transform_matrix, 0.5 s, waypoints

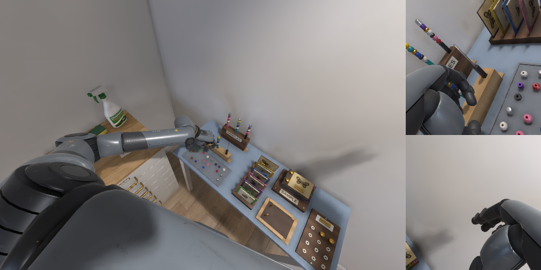R 421 -435 1375, 0 0 -100, 100 0 0, 96, tips 17 -13 122, 29 106 123, 6 107 125, -18 107 121. L 513 164 909, 1 1 -100, -58 81 0, 10, tips 17 -28 107, 26 -65 108, 6 -44 75, -13 -40 67. Base. Head 22 53. Camera 119 28 1571, 56 23 -80, 37 -93 0
right matrix: -0.001 1.000 -0.001 0.421 1.000 0.001 0.001 -0.435 0.001 -0.001 -1.000 1.375; gripper: 0.096; thumb: 0.017 -0.013 0.122; index: 0.029 0.106 0.123; middle: 0.006 0.107 0.125; ring: -0.018 0.107 0.121
left matrix: -0.812 -0.584 0.008 0.513 -0.584 0.812 0.006 0.164 -0.010 0.000 -1.000 0.909; gripper: 0.010; thumb: 0.017 -0.028 0.107; index: 0.026 -0.065 0.108; middle: 0.006 -0.044 0.075; ring: -0.013 -0.040 0.067
base: 0.000 0.000 0.000
head: 0.382 0.922

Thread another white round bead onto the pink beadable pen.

right matrix: -0.001 1.000 -0.001 0.421 1.000 0.001 0.001 -0.436 0.001 -0.001 -1.000 1.374
left matrix: -0.785 -0.620 0.006 0.514 -0.619 0.785 0.007 0.157 -0.009 0.001 -1.000 0.802; gripper: 0.011; thumb: 0.017 -0.027 0.107; index: 0.025 -0.065 0.108; middle: 0.006 -0.044 0.074; ring: -0.013 -0.040 0.066
